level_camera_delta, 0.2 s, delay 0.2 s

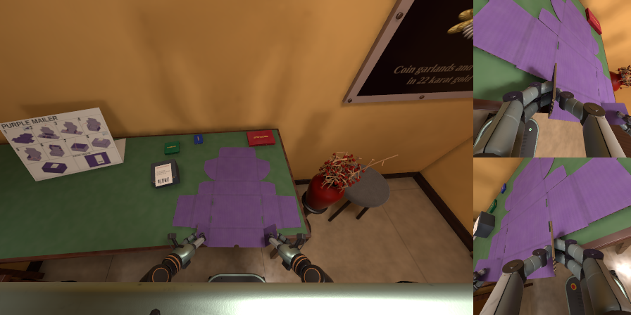R 145 764 185, -36 64 68, 82 56 -10, 0, tips 0 -5 145, 12 8 146, -12 9 147. L -145 763 186, 36 63 68, 82 -57 9, 0, tips 0 8 144, 12 -5 145, -12 -7 146. Base. Head 0 53. Camera 817, 0 80 60, 100 0 0

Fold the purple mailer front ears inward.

R500491517464501500500t500529481i500479489m500475486 L499492517464500500500t500473483i500520490m500525486 B500500500
